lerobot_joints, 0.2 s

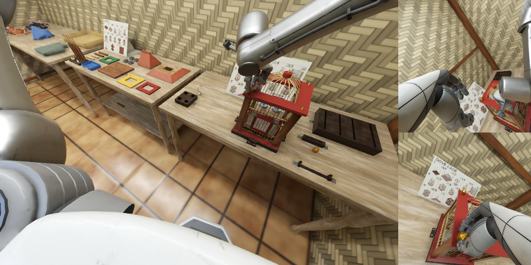R joints 129 32 -120 105 92 -67 126, 665 -27 278, 0 -1 -100, 82 -57 0, 18, tips 16 33 134, 26 67 135, 7 67 135, -12 47 60. L joints 108 74 -63 101 113 -58 11, 634 150 581, 22 -26 -94, -60 72 -34, 42, tips 14 -22 134, 25 -80 135, 7 -80 135, -11 -80 131. Torso joints 670. Base. Camera 130 25 584, 61 20 -77, 31 -95 0
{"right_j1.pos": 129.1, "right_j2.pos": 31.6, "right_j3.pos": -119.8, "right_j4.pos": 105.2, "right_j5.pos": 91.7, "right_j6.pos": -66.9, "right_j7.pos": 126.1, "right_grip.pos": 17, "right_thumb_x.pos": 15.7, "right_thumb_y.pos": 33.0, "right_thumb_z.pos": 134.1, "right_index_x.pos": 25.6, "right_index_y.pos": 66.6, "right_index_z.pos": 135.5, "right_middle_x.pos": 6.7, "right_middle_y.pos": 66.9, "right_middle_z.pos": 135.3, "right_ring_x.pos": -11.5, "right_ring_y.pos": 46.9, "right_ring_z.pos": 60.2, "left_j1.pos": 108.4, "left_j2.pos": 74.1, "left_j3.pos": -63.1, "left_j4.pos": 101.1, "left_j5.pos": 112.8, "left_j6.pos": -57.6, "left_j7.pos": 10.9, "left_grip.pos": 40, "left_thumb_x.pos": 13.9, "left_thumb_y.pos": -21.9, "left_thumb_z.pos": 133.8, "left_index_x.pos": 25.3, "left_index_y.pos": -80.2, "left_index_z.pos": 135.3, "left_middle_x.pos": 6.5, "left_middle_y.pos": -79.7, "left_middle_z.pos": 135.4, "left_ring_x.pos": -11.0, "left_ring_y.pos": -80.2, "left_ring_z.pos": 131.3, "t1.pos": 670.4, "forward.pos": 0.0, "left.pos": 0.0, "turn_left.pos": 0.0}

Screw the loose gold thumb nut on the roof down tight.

{"right_j1.pos": 129.6, "right_j2.pos": 31.6, "right_j3.pos": -120.2, "right_j4.pos": 105.4, "right_j5.pos": 91.5, "right_j6.pos": -65.9, "right_j7.pos": 125.1, "right_grip.pos": 17, "right_thumb_x.pos": 15.7, "right_thumb_y.pos": 32.1, "right_thumb_z.pos": 134.1, "right_index_x.pos": 25.8, "right_index_y.pos": 67.5, "right_index_z.pos": 135.5, "right_middle_x.pos": 7.8, "right_middle_y.pos": 67.5, "right_middle_z.pos": 135.4, "right_ring_x.pos": -11.6, "right_ring_y.pos": 47.0, "right_ring_z.pos": 60.3, "left_j1.pos": 108.4, "left_j2.pos": 74.2, "left_j3.pos": -63.1, "left_j4.pos": 101.2, "left_j5.pos": 112.8, "left_j6.pos": -57.6, "left_j7.pos": 10.9, "left_grip.pos": 40, "left_thumb_x.pos": 13.4, "left_thumb_y.pos": -21.8, "left_thumb_z.pos": 133.8, "left_index_x.pos": 25.3, "left_index_y.pos": -80.2, "left_index_z.pos": 135.3, "left_middle_x.pos": 6.5, "left_middle_y.pos": -79.6, "left_middle_z.pos": 135.4, "left_ring_x.pos": -11.1, "left_ring_y.pos": -80.8, "left_ring_z.pos": 131.3, "t1.pos": 670.5, "forward.pos": 0.0, "left.pos": 0.0, "turn_left.pos": 0.0}
